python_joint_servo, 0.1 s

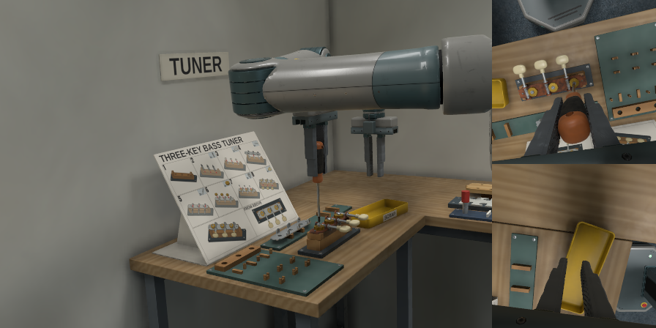R joints 78 73 -84 122 -96 87 -33, 472 -411 128, -1 0 -100, -99 15 1, 22. L joints 89 10 -84 102 89 -96 -100, 523 -58 206, 0 0 -100, 21 98 0, 33. Torso joints 782. Base. Camera 67 1153 475, 47 -86 -19, -88 -46 -6
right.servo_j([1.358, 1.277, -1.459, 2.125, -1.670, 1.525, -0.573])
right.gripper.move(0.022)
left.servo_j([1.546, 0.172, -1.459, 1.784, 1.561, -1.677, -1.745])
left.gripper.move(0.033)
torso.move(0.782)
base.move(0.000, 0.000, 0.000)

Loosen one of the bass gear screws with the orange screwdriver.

left.servo_j([1.536, 0.171, -1.463, 1.778, 1.555, -1.673, -1.886])
left.gripper.move(0.023)
